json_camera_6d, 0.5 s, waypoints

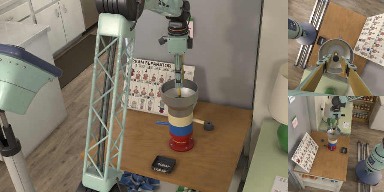R 166 -72 1703, 8 84 54, 19 -54 82, 42. Base. Camera 1992, -8 -84 -54
{"arm": {"position": [0.166, -0.072, 1.703], "rotation": [-0.979, -0.035, 0.201, 0.187, -0.544, 0.818], "gripper": 0.042}, "base": [0.000, 0.000, 0.000]}

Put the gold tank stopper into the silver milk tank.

{"arm": {"position": [0.163, -0.085, 1.696], "rotation": [-0.979, -0.035, 0.201, 0.187, -0.545, 0.817], "gripper": 0.042}, "base": [0.000, 0.000, 0.000]}
